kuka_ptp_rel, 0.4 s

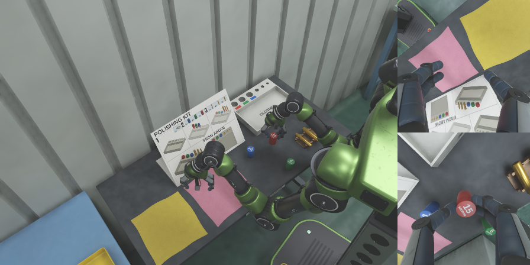R joints -9 1 128 19 -92 156, 467 -125 962, 0 0 -100, -77 -63 0, 27, tips 0 -20 145, 12 22 146, -12 25 147. L joints 11 19 124 -19 -106 -163, 524 342 1062, 0 0 -100, 77 64 0, 76, tips 0 47 146, 12 -46 147, -12 -46 147. Torso joints 635. Base. Camera -19 817 2321, 45 -43 -78, -76 -65 -8

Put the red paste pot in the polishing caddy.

R: PTP_REL {A1 3.96, A2 13.49, A3 -10.81, A4 -0.53, A5 -2.96, A6 1.42}
R: GRIP(10.1)
R: SET_thumb({thumb_x 0.0, thumb_y 4.2, thumb_z -2.2})
R: SET_index({index_x 0.0, index_y -2.0, index_z -0.2})
R: SET_middle({middle_x 0.0, middle_y -5.7, middle_z -2.6})
L: PTP_REL {A1 0.01, A2 -0.04, A3 0.14, A4 0.00, A5 -0.06, A6 -0.03}
L: GRIP(76.0)
